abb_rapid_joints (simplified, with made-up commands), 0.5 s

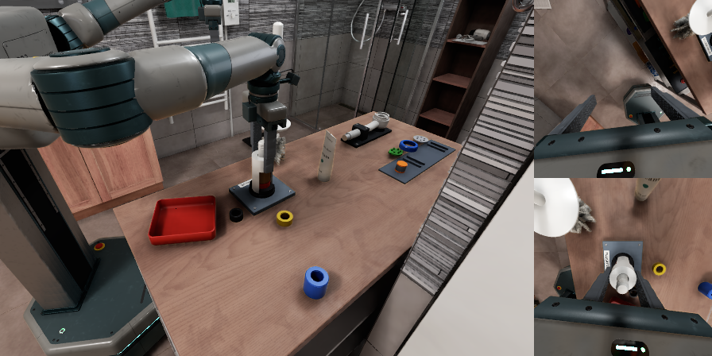R joints 99 35 -97 88 -83 88 -148, 669 -207 107, 0 0 -100, 36 -93 0, 54. L joints 115 42 -94 104 -69 97 -116, 563 215 252, 0 0 -100, 0 -100 0, 128. Torso joints 669. Camera 593 -798 491, 12 80 -59, 99 -14 2
T_ROB_R: MoveAbsJ [98.9,34.7,-97.0,88.4,-82.7,88.3,-147.9], v10, fine, tool0;
T_ROB_R: g_MoveTo 53.5;
T_ROB_L: MoveAbsJ [114.7,41.6,-94.5,104.5,-69.2,96.9,-116.4], v10, fine, tool0;
T_ROB_L: g_MoveTo 128.0;
Set_torso [668.6];

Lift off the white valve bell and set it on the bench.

T_ROB_R: MoveAbsJ [107.0,33.3,-95.2,84.5,-76.3,95.5,-149.8], v200, fine, tool0;
T_ROB_R: g_MoveTo 49.6;
T_ROB_L: MoveAbsJ [114.8,41.5,-94.4,104.4,-69.1,97.0,-116.5], v10, fine, tool0;
Set_torso [666.9];
